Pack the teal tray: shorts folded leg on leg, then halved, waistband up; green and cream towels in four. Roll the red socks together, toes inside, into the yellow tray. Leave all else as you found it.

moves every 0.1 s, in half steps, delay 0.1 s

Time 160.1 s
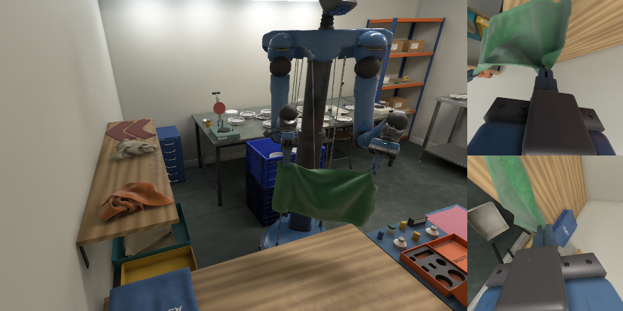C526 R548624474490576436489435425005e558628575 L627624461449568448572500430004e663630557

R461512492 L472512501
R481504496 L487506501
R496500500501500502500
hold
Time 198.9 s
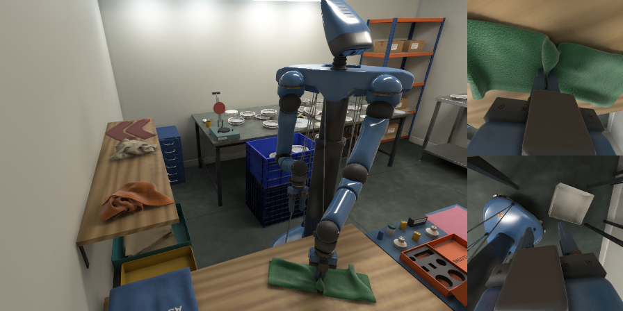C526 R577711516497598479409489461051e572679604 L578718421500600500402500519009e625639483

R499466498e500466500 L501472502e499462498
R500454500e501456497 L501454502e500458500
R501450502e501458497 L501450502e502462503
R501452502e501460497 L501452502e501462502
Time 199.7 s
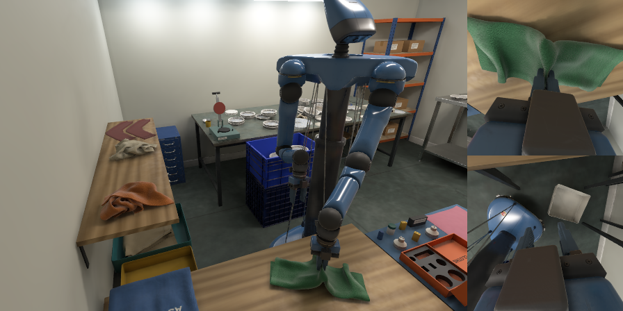C526 R577696516497598479409489461051e573664604 L578704422500600500402500519009e625624483

hold
hold
hold
L499484503498500501500
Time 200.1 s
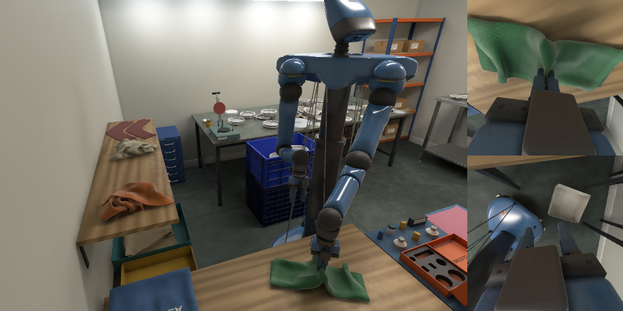C526 R576696516497598479409489461051e572663604 L578704422500600500402500519009e625624483

L498468504497500502500
L497454507495500503500
L499442510493500504500
L502438511494500506500
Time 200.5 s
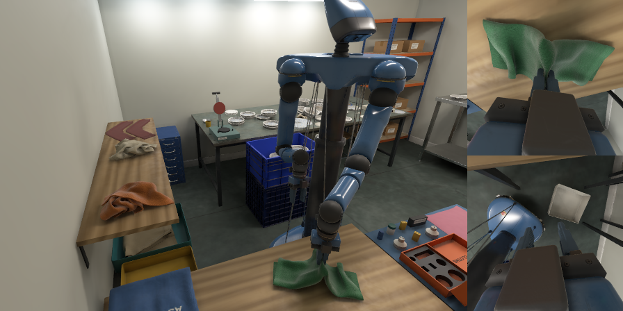C526 R576696516497598479409489461051e572663604 L578696423498600497402498519009e627630487

L504436509494500506500
L505436508492498505500
L505440508491498508500
L508448509493496512500
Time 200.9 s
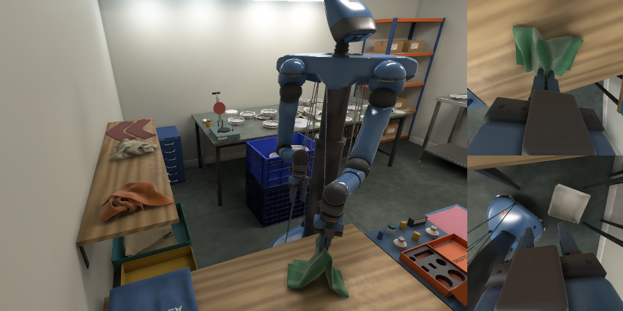C526 R576696516497598479409489461051e572663604 L579682425493599491402495519009e630637492

L513460506494492513500
L515472505495486515500
L515478505499482517500
L518484505500480519500
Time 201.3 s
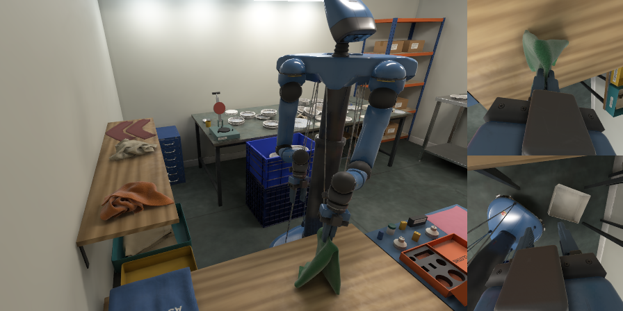C526 R577696516497598479409489461051e572663604 L581674426483597485402485512009e635642496

L520486506500480519500
L524484508499482517500
L528484506501482516500
L530486507502480518500
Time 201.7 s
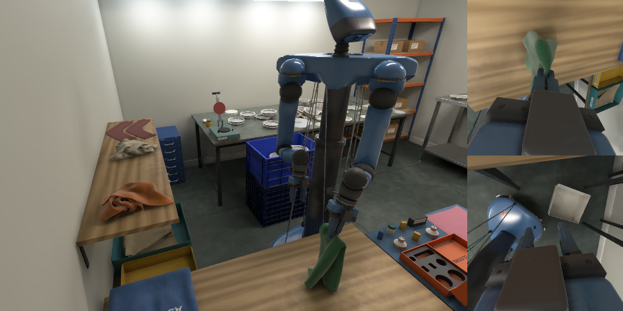C526 R576696516497598479409489461051e572663604 L586671428472594482404471498009e641647499

L533488507500480519500
L536488508500482519500
L540488507502482518500
L543488508501480516500
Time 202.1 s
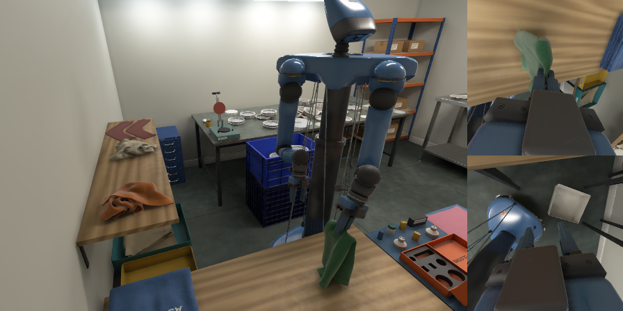C526 R576696516497598479409489461051e572663604 L594668429462590477410458484008e648652504

L545490507499480517500
L548492507500482519500
L550492508500482519500
L554492506502480518500
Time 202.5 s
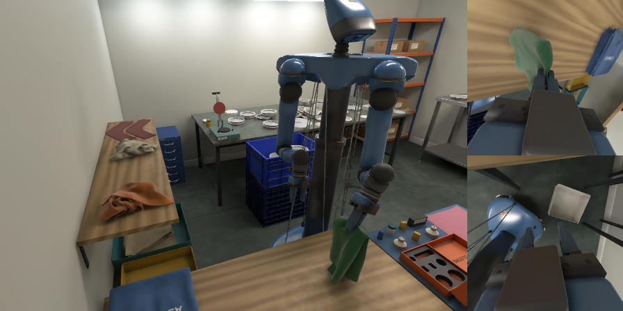C526 R576696516497598479409489461051e572663604 L604666431454584471420447472008e656657511

L555494505501480516500
L558496505499482517500
L558496505499482517500
L549496502500484514500
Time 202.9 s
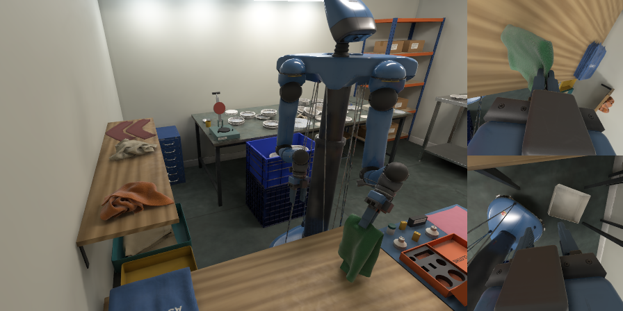C526 R577696516497598479409489461051e572663604 L617665432448578464433437461008e663660519

L534498502501490509500
L517498501500494504500
hold
hold
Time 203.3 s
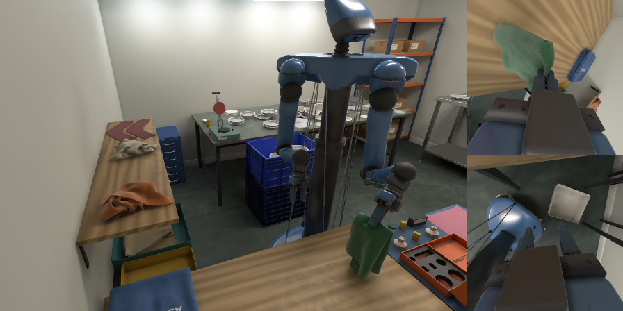C526 R577696516497598479409489461051e572663604 L623664433446574461440433456008e666662523

hold
hold
hold
hold
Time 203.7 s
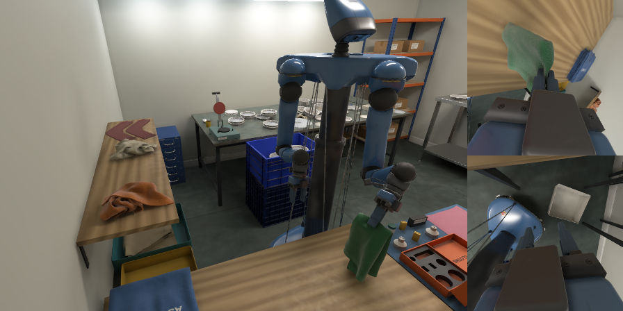C526 R576696516497598479409489461051e572663604 L623664433446575461439433456008e666662523

L500500500
hold
hold
L500498500501500502500
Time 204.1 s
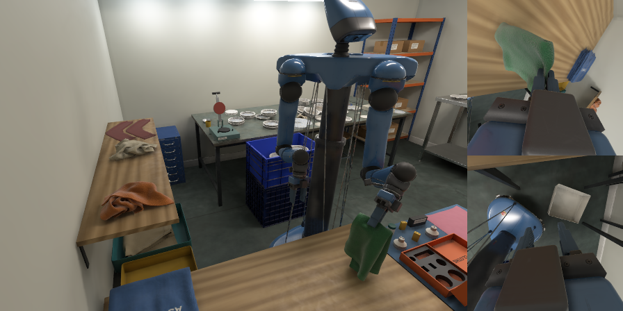C526 R576696516497598479409489461051e572663604 L623664433446575461439433456008e666662523

hold
hold
hold
hold
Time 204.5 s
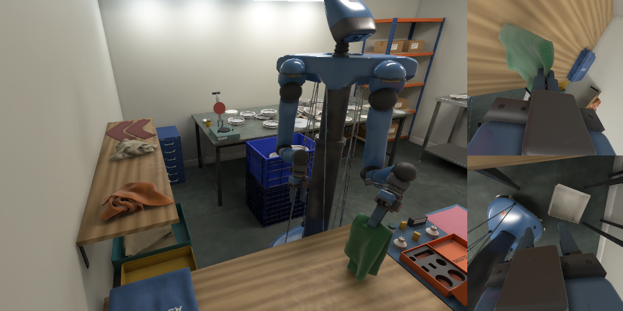C526 R577696516497598479409489461051e572663604 L623664433446575461440433456008e666662523

L501500502
hold
hold
hold
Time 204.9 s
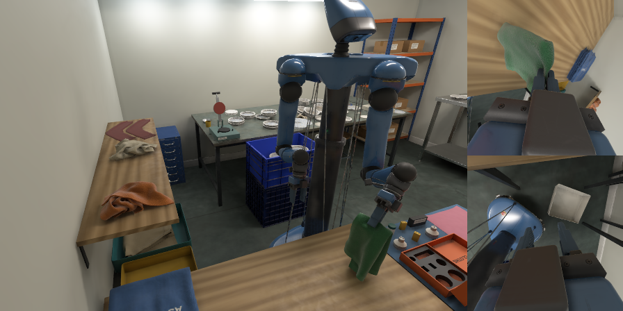C526 R577696516497598479409489461051e572663604 L623664433446575461440433456008e667662523

hold
hold
hold
hold
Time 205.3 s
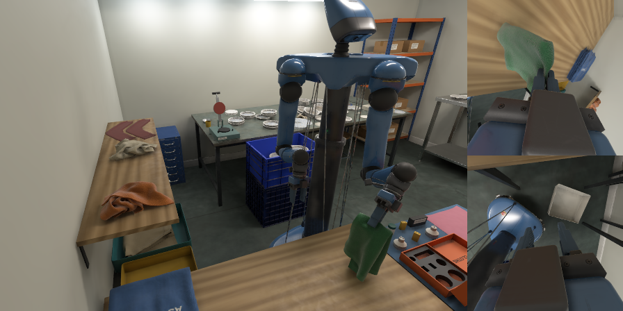C526 R577696516497598479409489461051e572663604 L623664433446575461440433456008e667662523

hold
hold
hold
hold
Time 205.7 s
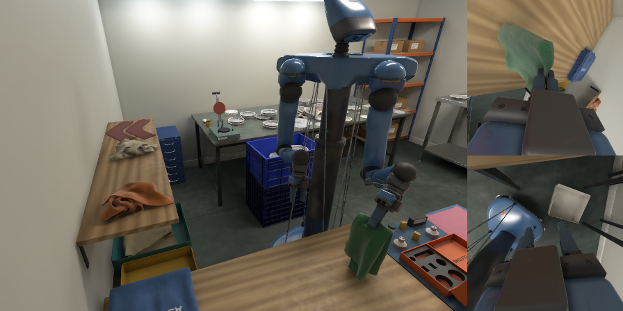C526 R577696516497598479409489461051e572663604 L623664433446575461440433456008e667662523

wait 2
B498496496
B495488487
B491478477
B487470469
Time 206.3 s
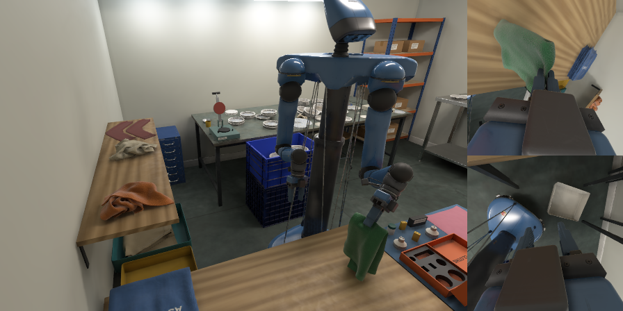C526 R573696520496598480408488463051e571663607 L618665435445574463439433458008e664662524

L491494508 B484464463
B482460457
B480457454
L503498501498500501500 B480457453
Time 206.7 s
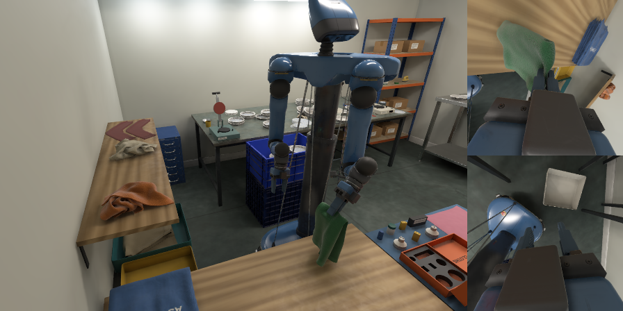C526 R553696542494598480404489475051e564663626 L587664453441575470434434465008e646662534

B481458455
B482462458
B484466463
B488473470
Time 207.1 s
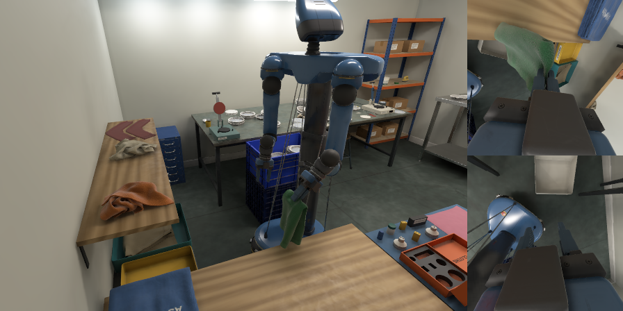C526 R536696569491598481401489488051e557663652 L558664476437574477430433475008e627662549

B492480479
B496490489
B500495493
B507490484
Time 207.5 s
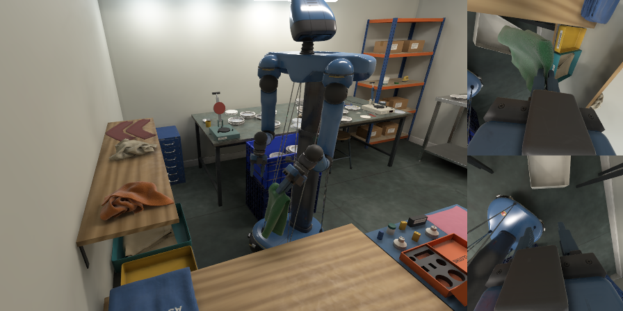C526 R530696581490598481401489494051e556663665 L546664487436574481429433479008e618662557

B513476467
B518464451
B521456442
B522454439
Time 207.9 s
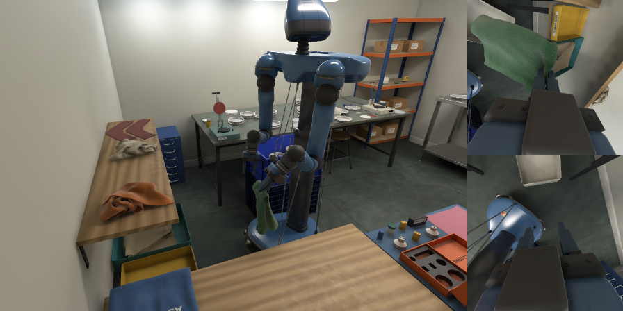C526 R514696592487598483401488505051e550663672 L520665497434574489427433487008e602662559

B520458444
B516467454
B510480470
B504493488
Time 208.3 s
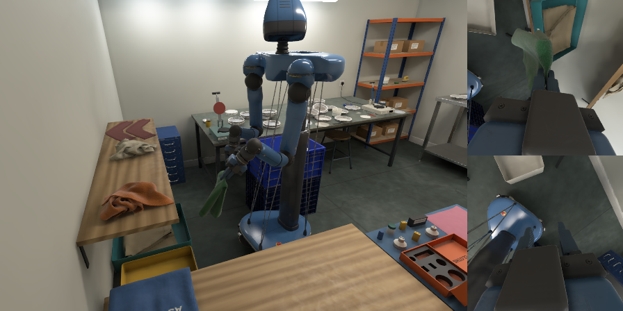C526 R490697616486598484403489521051e539663689 L480664521434575499425433499008e571662569

B501500499
B503500501
B506497499
B508495499
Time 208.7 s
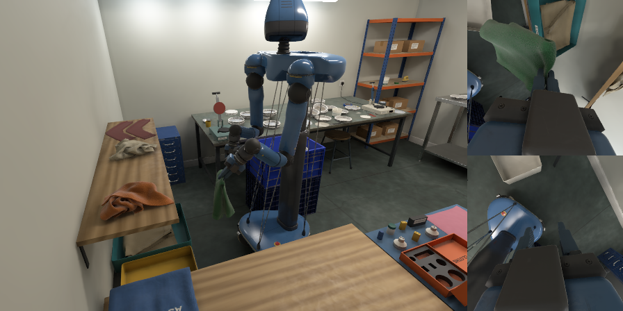C526 R490696616485598485403488521051e538663690 L480664521433574500426433499008e567662570

B508494499
B506495499
hold
hold
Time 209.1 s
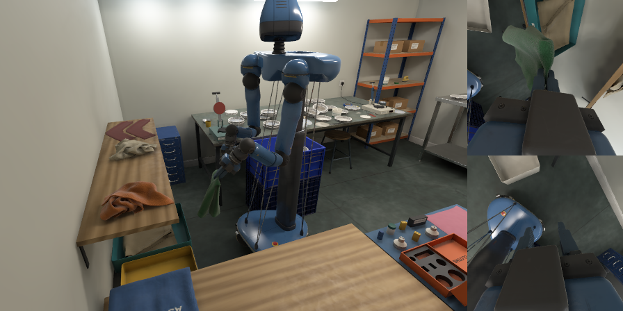C526 R485697617486598485403489522051e534663691 L474664523433575500425433500008e563662570

hold
B500500500
hold
hold
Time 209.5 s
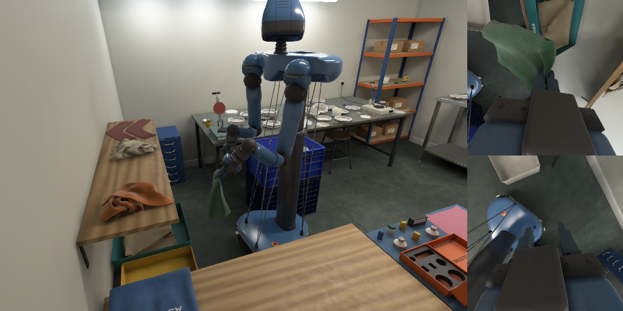C526 R486696617485598485403488522051e534663691 L475664522433574500426433500008e563662570

hold
hold
hold
hold
